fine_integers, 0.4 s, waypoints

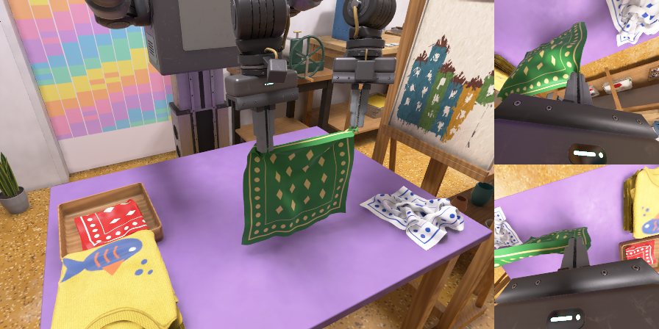R 607 -105 1083, 15 1 -99, 1 -100 -1, 2. L 601 111 1084, 26 -15 -95, 63 77 5, 2. Base. Camera 1025 -343 1335, -77 37 -52, 44 90 0
60655,-10462,108347,-31264,-114,-2378,222,60141,11055,108449,9651,26711,-801,213,0,0,0

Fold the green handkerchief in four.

56299,-10542,105501,-31385,-149,-1561,0,55781,11164,105508,9759,26926,-1052,0,1,0,1
